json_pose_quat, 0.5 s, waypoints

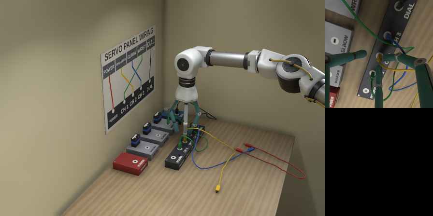R 710 -554 831, 0 0 -100, -93 36 0, 31, tips 0 -35 199, 13 7 199, -13 8 200. Base. Camera 523 706 1587, 19 -87 -46, -98 -22 1
{"arm": {"position": [0.710, -0.554, 0.831], "rotation": [0.001, 0.565, -0.825, -0.001], "gripper": 0.031, "thumb": [0.000, -0.035, 0.199], "index": [0.013, 0.007, 0.199], "middle": [-0.013, 0.008, 0.200]}, "base": [0.000, 0.000, 0.000]}

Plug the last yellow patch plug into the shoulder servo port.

{"arm": {"position": [0.705, -0.553, 0.900], "index": [0.013, 0.008, 0.199]}, "base": [-0.001, 0.001, 0.001]}
